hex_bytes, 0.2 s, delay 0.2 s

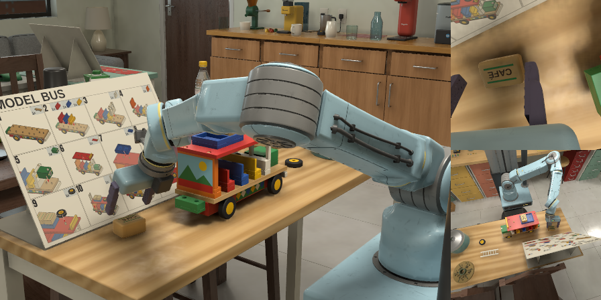R -158 422 1104, -31 87 38, 76 -1 64, 72. Camera 485, 0 28 96, 100 0 0

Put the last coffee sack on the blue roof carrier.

7B97C985180B8017EA00F
